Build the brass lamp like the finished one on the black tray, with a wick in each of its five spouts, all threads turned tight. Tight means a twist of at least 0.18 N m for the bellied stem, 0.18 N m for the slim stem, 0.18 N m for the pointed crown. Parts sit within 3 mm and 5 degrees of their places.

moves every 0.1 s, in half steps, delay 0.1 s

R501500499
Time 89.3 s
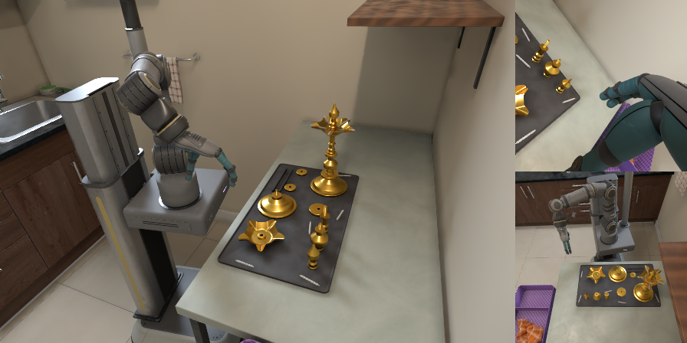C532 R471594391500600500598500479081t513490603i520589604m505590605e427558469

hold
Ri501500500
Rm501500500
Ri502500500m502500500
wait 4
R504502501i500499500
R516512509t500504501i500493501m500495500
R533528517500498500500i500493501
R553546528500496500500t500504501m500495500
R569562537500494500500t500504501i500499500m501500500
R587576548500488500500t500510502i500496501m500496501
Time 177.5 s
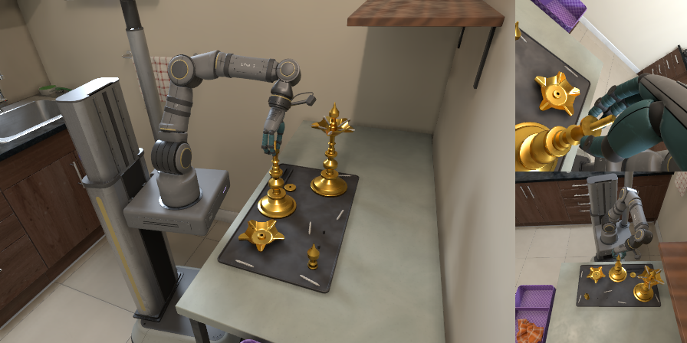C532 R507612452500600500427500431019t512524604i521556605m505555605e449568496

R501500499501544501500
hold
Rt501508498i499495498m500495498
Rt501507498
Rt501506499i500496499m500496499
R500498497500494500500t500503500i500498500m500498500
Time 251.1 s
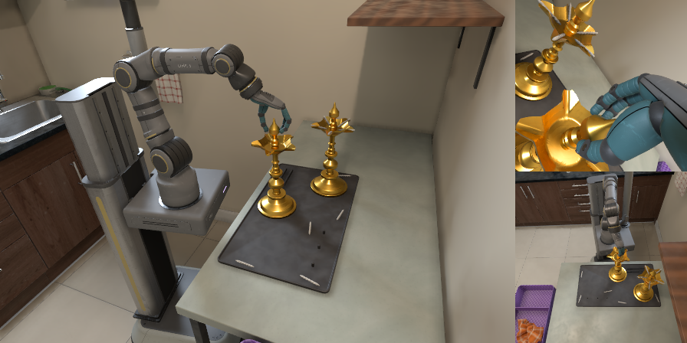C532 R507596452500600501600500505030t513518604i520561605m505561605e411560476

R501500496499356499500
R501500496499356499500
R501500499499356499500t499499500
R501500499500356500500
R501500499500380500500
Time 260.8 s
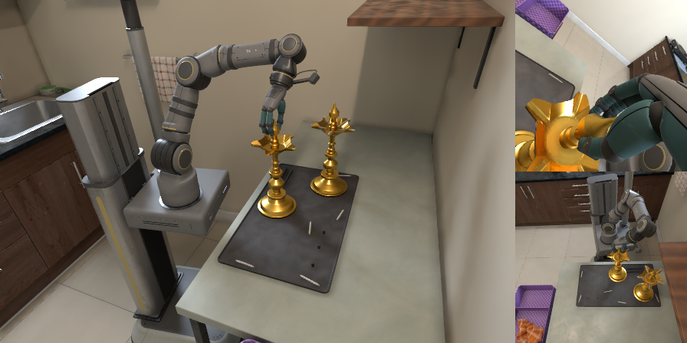C532 R507596451500600500433500426024t513521605i520558606m505557605e450567495

Rm500500499
Rt500502500i500499500
R500500497500494500500t500501500m501500500
R500500497500484500500t500500501i499500500m500500501
R501500499500452500500t500499500i500501500m500501501
R501500499500412500500t500498500i500502500m499502500e415478509
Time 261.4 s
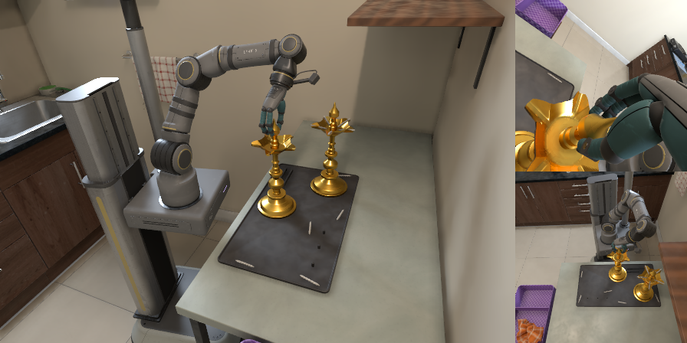C532 R507596451500600499437500423026t513519605i520558605m505558605e447566494

R501498499500380500500t500498500i500503500m500503500e384480512
R500498500500364500500t500497500i500503500m500503500
R500498497500360500500t500498500m500502500e374494503
R501500499500356500500t500499500
R501498499500354500500
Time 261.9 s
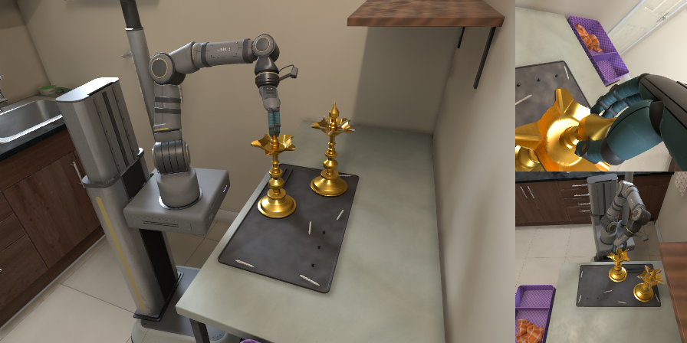C532 R507596451500600500508500400032t513517605i520561605m505561605e427563495

R500498500499354499500t500501500
R500498497499354499500i500499500
R500498497499354499500
R501500496497354500500
R501500496497352500500
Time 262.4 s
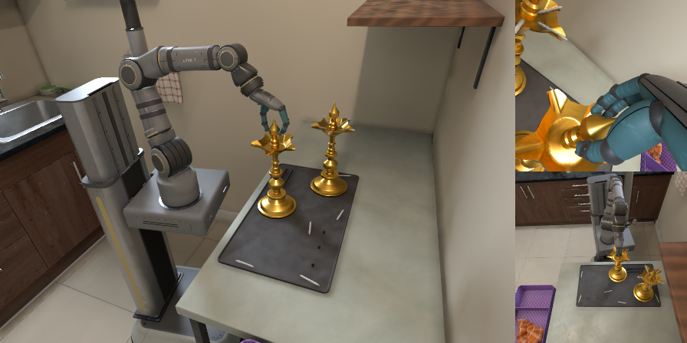C532 R507596452500600501595500468031t513517605i520561605m505562605e409561482

R503500497499352499500e551478425
R503500497499352499500
R503500497499352499500
R503500497499352499500
R501500499500352500500
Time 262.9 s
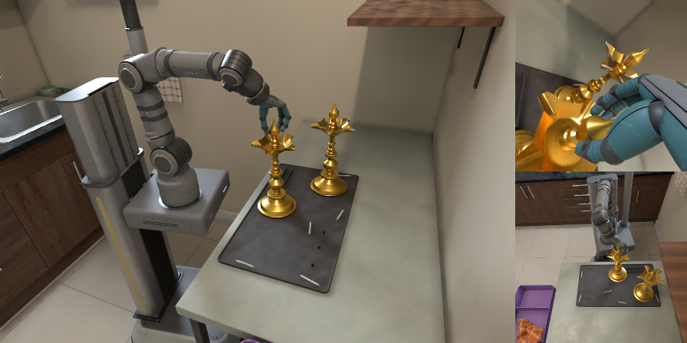C532 R507596451500600499573501568031t513517605i520561605m505562605e425558468

R501502499500352500500
R501502499501378501500
R500500497501424501500
hold
hold
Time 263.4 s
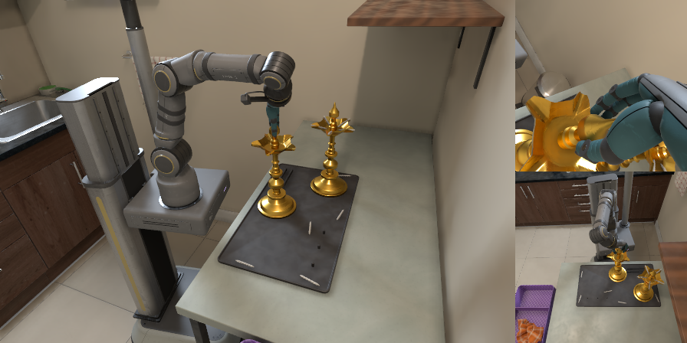C532 R507596451500600500497500600031t513517605i520561605m505562605e444560463

R500500500
R501500499500500500500
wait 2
R500500500500502500500t500504500i500497500m500497500
R500500500500508500500t500504499i500498499m500499499
R500500500500520500500t500508498i500496499m500496499
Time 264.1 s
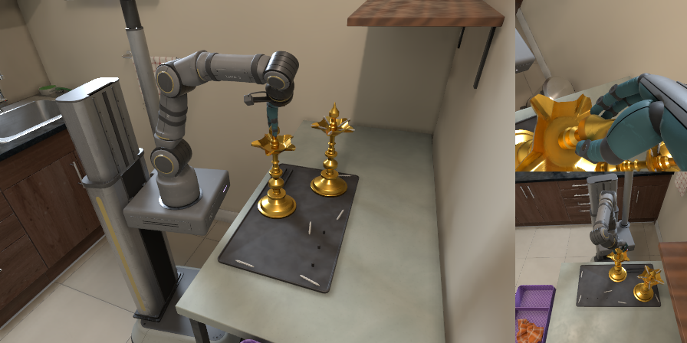C532 R507596451500600500496500600029t513519605i520559605m505560605e444560463

R500500500500540500500t500511497i499495499m500496499
R500500500500576500500t501511497m500496499
R500498500500608500500
R500498500501632499500t502510498m500497499
R500498500501642499500i500496499
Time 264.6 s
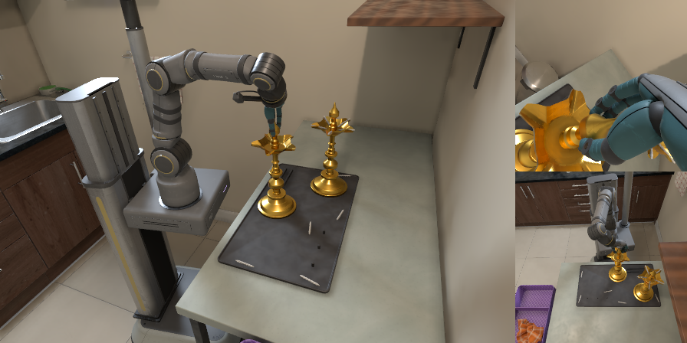C532 R507596451500600499541501591024t512521604i520557605m505558604e430558466

R500498500501644499500
R503498500501644499500t502510498m500496499
R503498500500644497500e422520569
R503498500500644497500
R501498499499646499500
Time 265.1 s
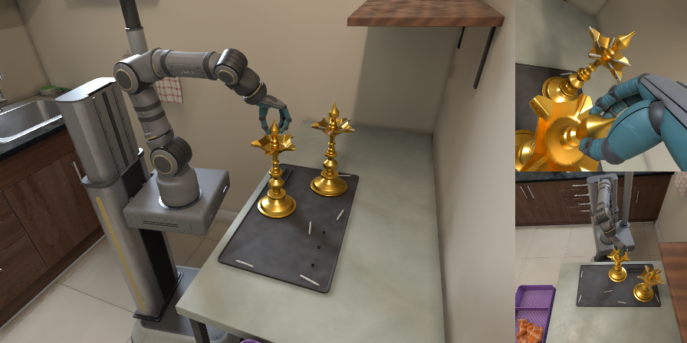C532 R507596451499600500599500511023t511522604i520557605m505558605e410560478

R501498499499646499500
R501498499499646499500
R503498497499644499500
R503500497499644499500e582502544
R503500497499642499500
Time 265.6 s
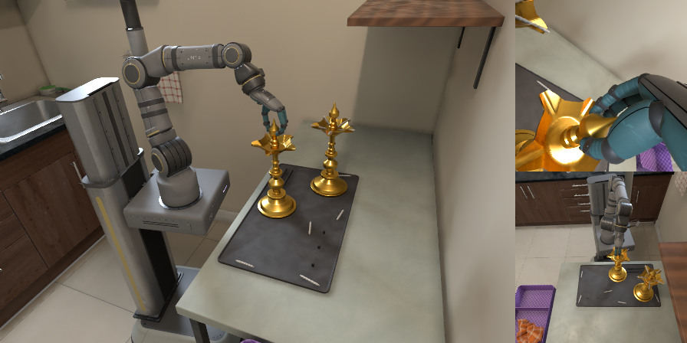C532 R507596451500600501568501426023t512522604i520558605m505558605e413562491

R501500496499634499500
R501500496501624499500t503509498i499494499e598492474
R500498497501616499500
R500498497501614499500
R500500497500610500500t503508498i499496499m500497499
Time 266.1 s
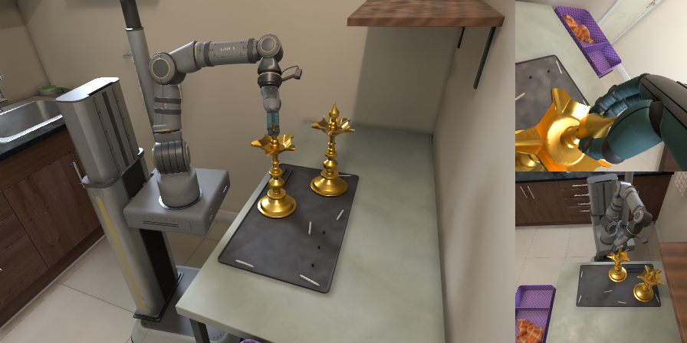C532 R507596451500600500471500404023t513522604i521557605m505558605e438562490

R500502497500582500500t502506499i499497499m500498499
Rt501505499m500499500
hold
Rt501506499
Rm500498499
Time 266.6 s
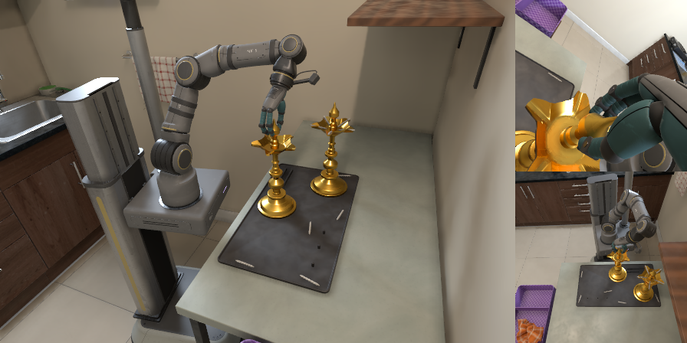C532 R507596451501600500433500426024t513521604i520558605m505558605e449566493

hold
R500500497500496500500t501504500i499498500m500499500
R500500497500488500500t500501500i500499500m500500501
R500498497500466500500t500499500i500501500m500501500
R500498497500432500500t500498500i500502500m500502500e427472484
R501500499501400501500t500498500i500503500m500503500e402476499
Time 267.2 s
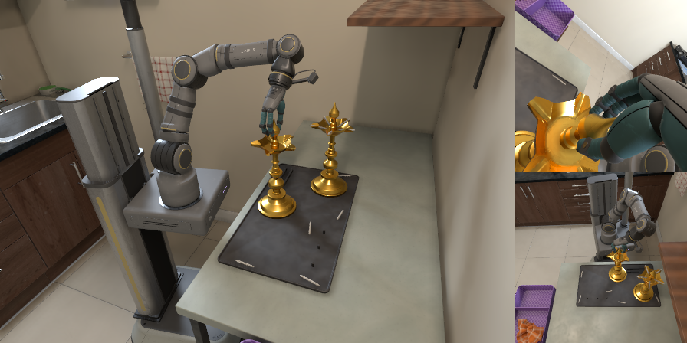C532 R507596451501600500446500416027t513519605i520559605m505559605e443564492

R501502499499380501500e390486512
R501500499499370501500i500501500m500501500
R500498500500364500500t500499500
R499496499500360500500
R500498497499358499500
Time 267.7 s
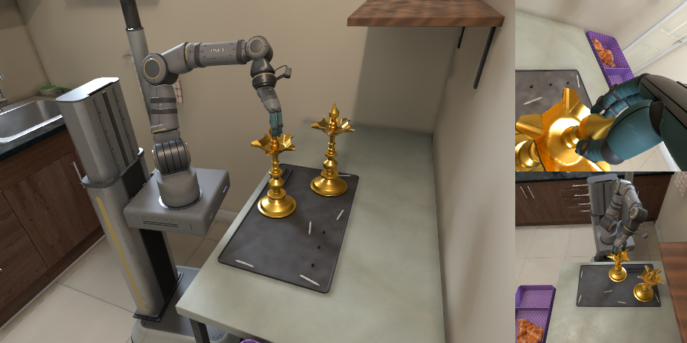C532 R507597451500600501536501407030t513518605i520561605m505561605e420562493

R501498499499358499500
R501498499499358499500e443494441
R501498496499358499500
R501498496499358499500
R501500496499358499500
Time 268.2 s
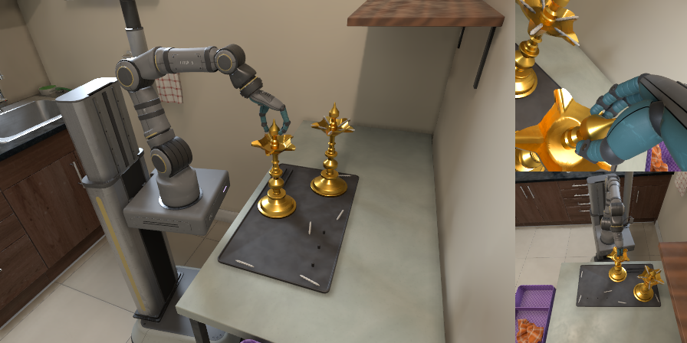C532 R507596452500600501598500483030t513518605i520561605m505561605e409561481

R501500496497358500500
R503500497499358499500
R503500497499358499500
R503500497500364500500
R501500499500402500500
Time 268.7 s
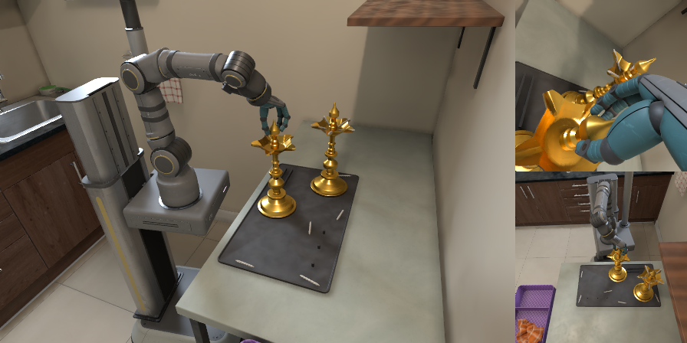C532 R507596451500600500566500575030t513518605i520561605m505561605e424558467

hold
R499500499
hold
R501500499500500500500
hold
Rt499502499i500499500m501499500
R501500499500504500500t500506499i500498500
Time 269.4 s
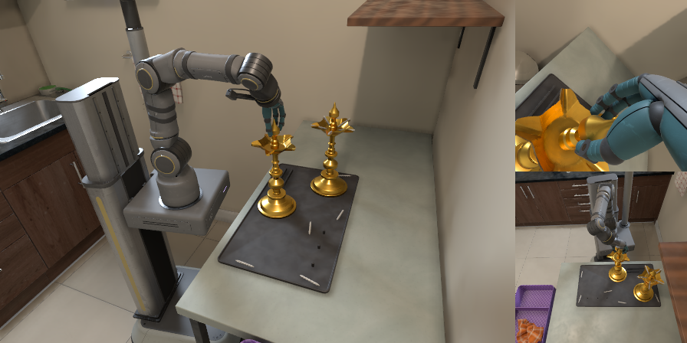C532 R507596451500600500547500588030t513518605i520560605m505561605e430558466

R501500499500514500500t499503500
R501500499500528500500t500502500i499500500
R500500500500558500500t500506499i499498500m500498500
R500500500500596500500t501510498i499497499m499496499
R500500500500626500500t501511497i500496499e398510544
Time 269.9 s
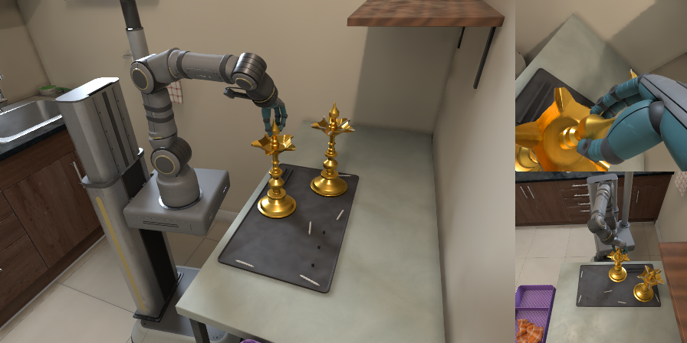C532 R507597451500600500571500571025t512521604i519558605m506559605e423558468

R500498500501644499500t502511498i500495499m500495499
R501498499500648497500m500495499
R503498500500650497500
R503498500499650499500i499495499
R503498500499650499500t502509498
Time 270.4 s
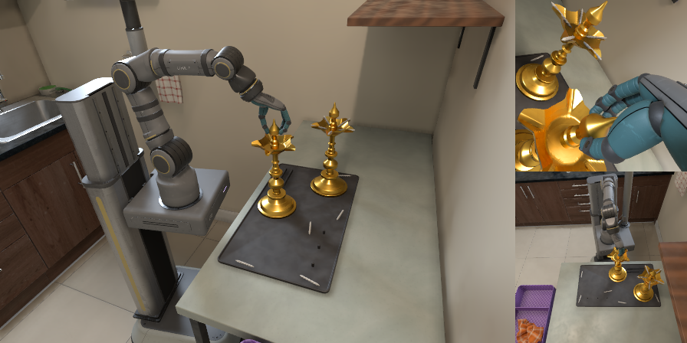C532 R507597451499600500599501485023t511522604i520558605m505558605e409561478

R501500499499652499500t503507498e548510580
R503500497499652499500t504506499i499497500m500496499
R501500496499652499500t504505499m500497499
R501500496500650497500i499496499e606490495
R503500497500640497500t506504499i499497499
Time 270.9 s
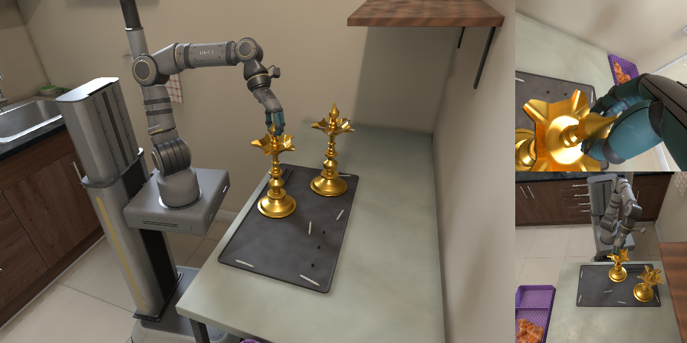C532 R507597451500600500522500402024t511522604i520558606m505558605e423562492

R501500499500624497500t504503499i499498499m500499499e602492461
R500496497500608497500t505504499m500498499
R500498497500588500500t503508498i499496499m500497499e588522520
R500500497501556501500t503511498i499495499m500496499
Rt503512498
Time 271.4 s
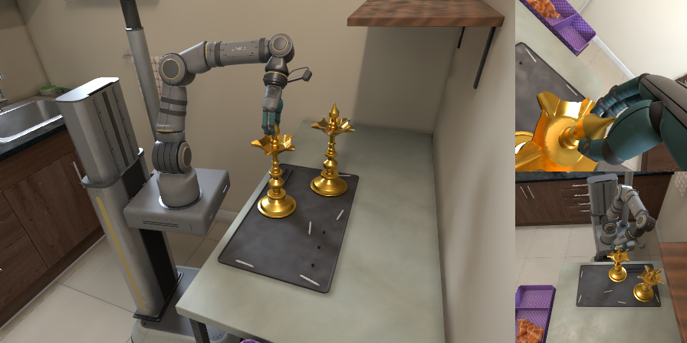C532 R507596451501600499452500412024t512520604i519558605m505557604e439562489

hold
hold
hold
R501502496500492500500t503507499i500497500m500498500
R501500496500478500500t501501500i500499500m500499500e477492495
R503502497500444500500t500499500i500501500m500501500e449492507
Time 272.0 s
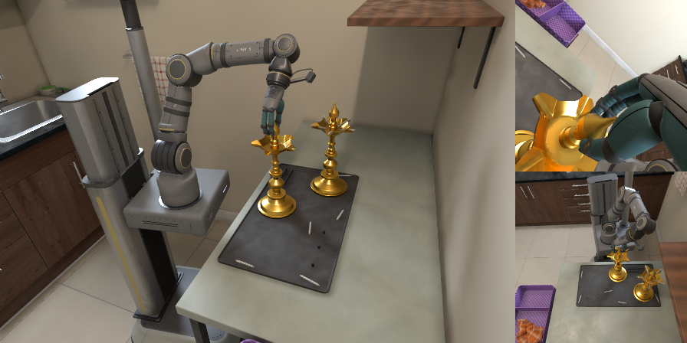C532 R507596451500600500447500415024t511521604i519558605m506557605e443564491

R503500497500412500500t500499500i500502500m500502500e420492518
R501500499500388500500t500498500i500503500m500503500
R501498499500378500500e393500518
R500500497500374500500i500501500
R501498499499372499500t501499500
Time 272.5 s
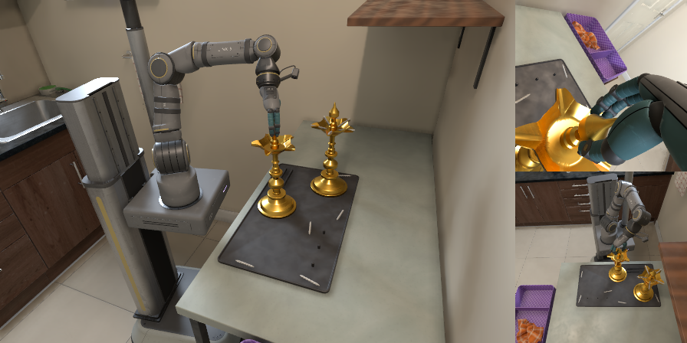C532 R507597451500600500514500401030t511518605i520560605m506560605e423562494

R501498499499372499500
R501498499499372499500
R500498497500372500500t501500500m500501500
R501498496497376500500i500501500
R501500496499410499500
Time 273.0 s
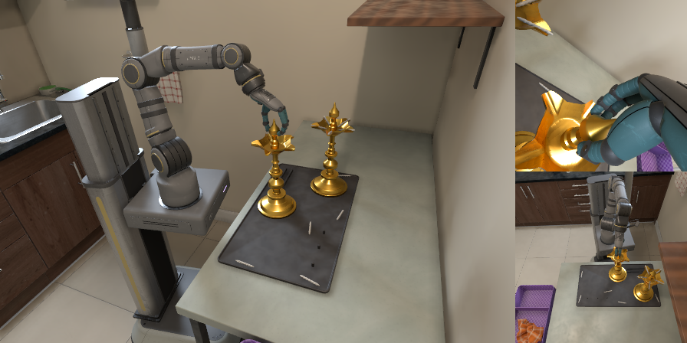C532 R507596452500600501588500452030t512518605i520560605m506561605e409562485

R501500496499450499500
hold
R501500499
hold
hold
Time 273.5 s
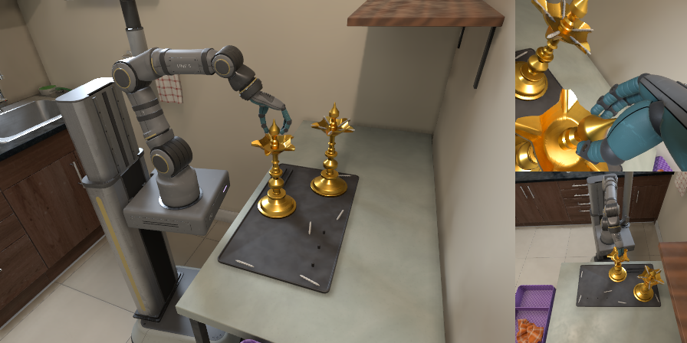C532 R507596451501600500598499481031t512518605i520561605m506561605e408561481

Rt500506500i500495500m500496500
R501500501
R501500501500506500500t500506500m500496500
R503500500500512500500t500500499i500495500m500496500
R503500500500524500500t501507498i500498499m500498499
R501502499500536500500t503518495i499493498m500494498
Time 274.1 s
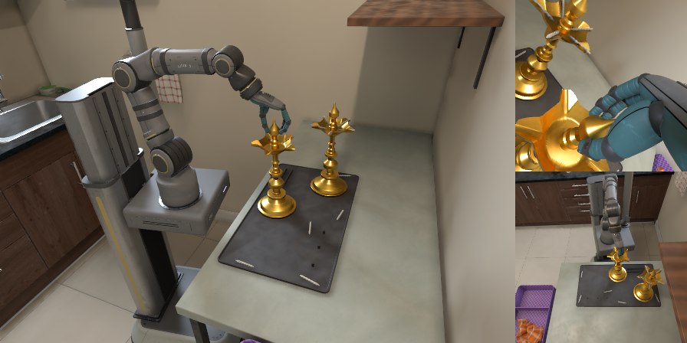C532 R507596451501600500597499477025t511519605i520557606m506558605e408561482

R501502499500544500500t504528491i499490497m499490496
R501502499500548500500t505528490i498488497m499488496
R503502497500548500500t507527490i498488496m499488495
R503502497501548501500m499487495e518504533
R501502496501548501500t509527490
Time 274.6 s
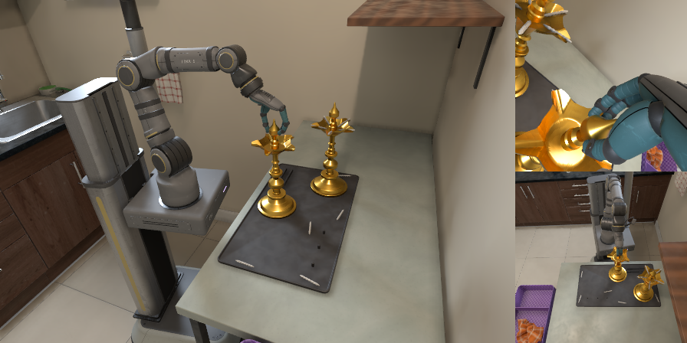C532 R507597452501600500585499448022t508523604i520555605m505558605e410562487

R501502496500548500500t510527490
R501502496500548500500
R501502496500546500500
R501502496500538500500
R500502497500528500500t513527490
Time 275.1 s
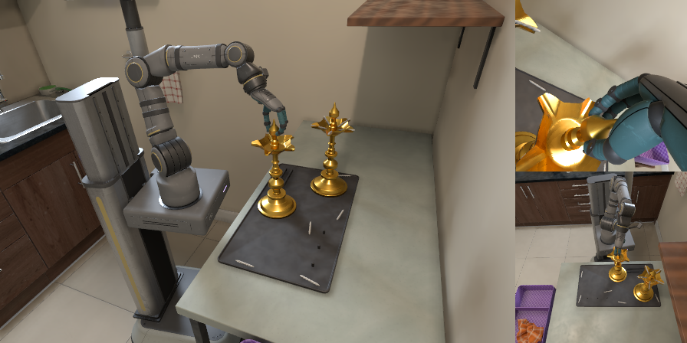C532 R507597452501600500566499425021t507523604i520555605m505558605e414563492

R500502497500520500500
R500502497501518501500
R498502496501518501500
R500500497500498500500t513527489
hold
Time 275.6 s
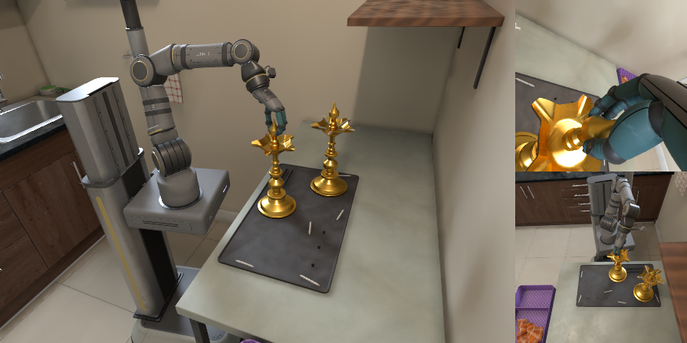C532 R508597452501600500552499415021t508523604i520555604m505558605e417563493

hold
hold
Rt513527489m499486494
Rt511522493i498491498m500488496
Rt504509498i499496499m500495499
Rt499500500i500501500m500501500
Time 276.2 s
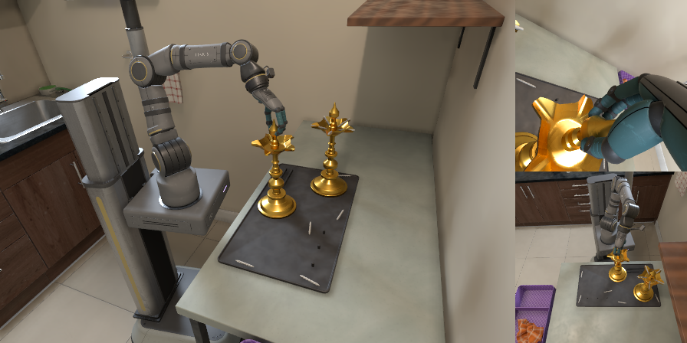C532 R508597452501600499556499417022t511522604i520555605m506558605e416563493

Rt498499500
R500500497t499499500i500502500m500502500
Rt500498500i500502500m500502500
Rt500494500i500505500m500505500
Rt502490499i500509500m500507500
Rt502493500i500507500m500504500
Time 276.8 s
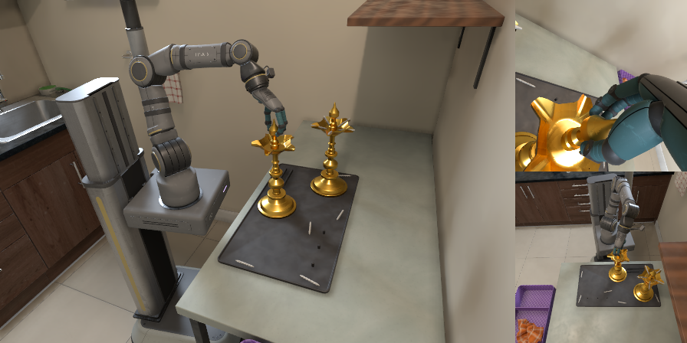C532 R507597452501600499555499417029t510519604i520559605m505562605e416563493

Rt502497500
Rt502500500
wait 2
R501498499
hold
R501490499
R501480499
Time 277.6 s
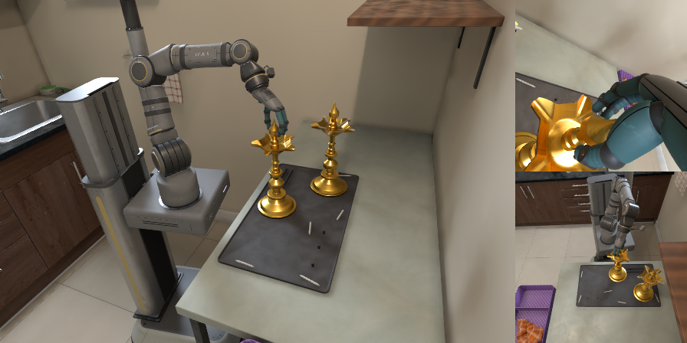C532 R508596452501600499555499417040t513513604i521566605m505566605e416563493

R500464497
R501452496
R501444496
R503446497
R501460499
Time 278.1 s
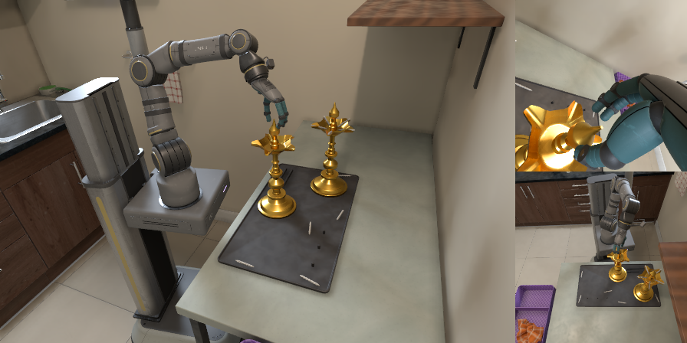C532 R508588451501600499556499417040t513513604i521566605m505566605e417562491

hold
hold
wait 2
Ri499501501m500499500
Rt500495501i498506501m500493497
Rt500487501i496514501m499481485
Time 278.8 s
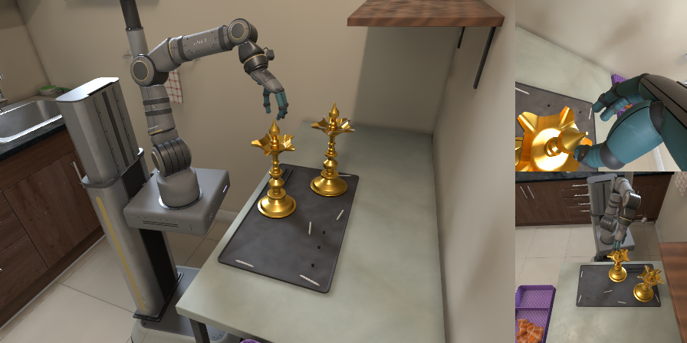C532 R508584452501600499556499417041t513512604i520567606m505564605e418561490

Rt500480500i494519499m499474469
Rt500481498i495516498m500480464
Ri496510498m501489475
hold
Ri499502499m500498494
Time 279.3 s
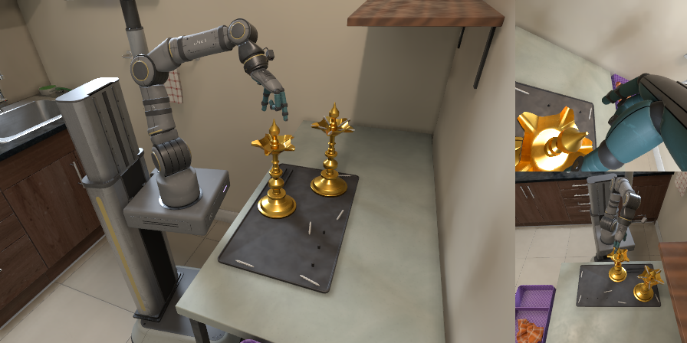C532 R508584452501600499556499417060t512490603i513588604m505537567e418561490

hold
Rm500500497
B501507500
B504521500
B507537500
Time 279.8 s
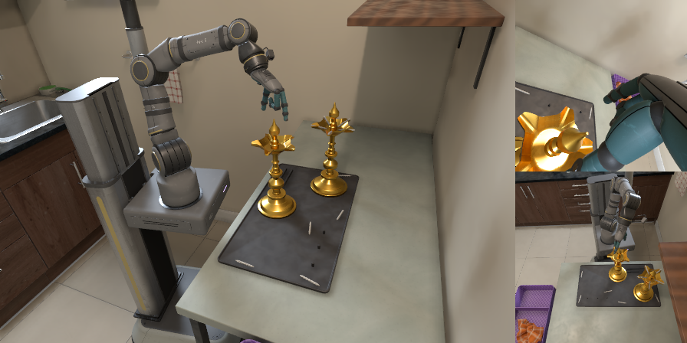C532 R508584453501600500555499417061t512489603i513589604m505537563e419561493

B509549501
B510553501
B509549500
B507538500
B504523500
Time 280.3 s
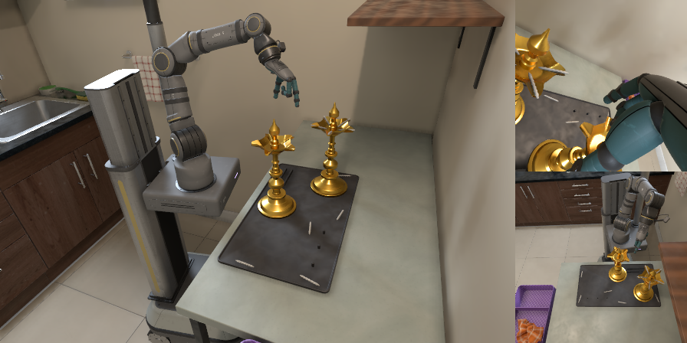C532 R519584478501600499556499417061t512489603i513589604m505537563e429561516

hold
hold
hold
hold
hold
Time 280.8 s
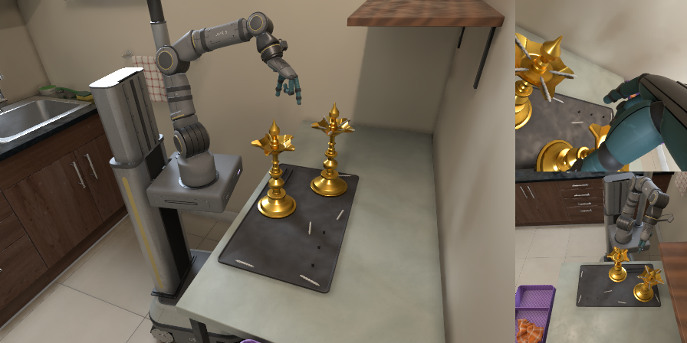C532 R519584479501600499556499417061t512489603i513589604m505537563e429561518

hold
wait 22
Re506504514
Re512510534
Re521518550
Re530524558
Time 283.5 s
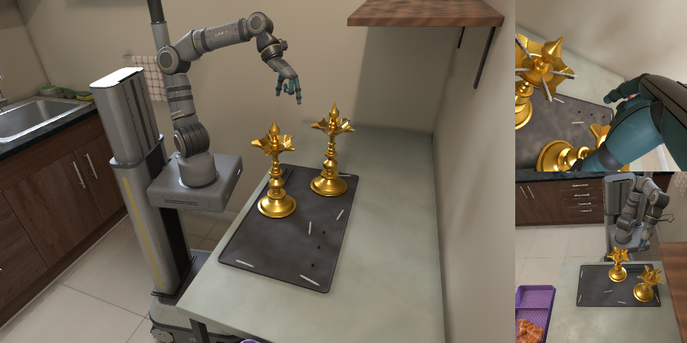C532 R519584479501600499556499417061t512489603i513589604m505537563e430562520

Re536528561
Re540532562
Re546534559
Re544534552
hold
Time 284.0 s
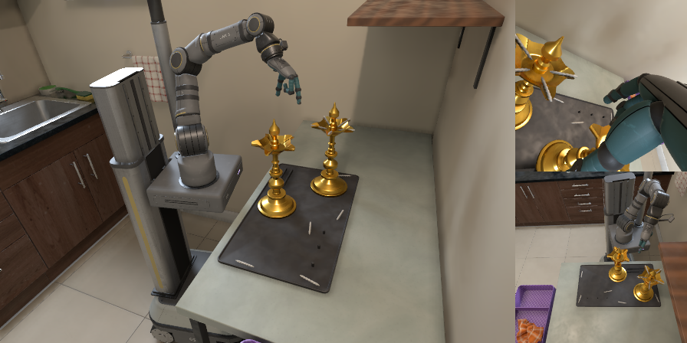C532 R519584479501600499556499417061t512489603i513589604m505537563e437568532

hold
hold
hold
R505512515500504500500t500504501i500497501
R510524534500510500500t501510500i500489498
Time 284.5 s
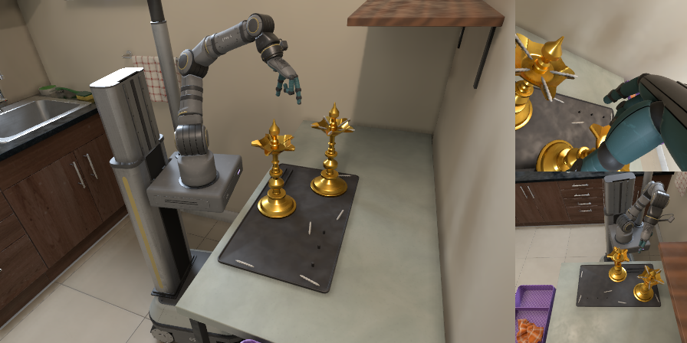C532 R519584479501600499555499417060t512490603i513588604m505537563e441571537

R517542557501522501500t501514495i500483489e516536542
R525556573503536503500t500515488i500485487
R537570584506550503500t500511487i500490489
R545580589506560503500t500510491i500490496
R555586584507562501500t501511496i501489499
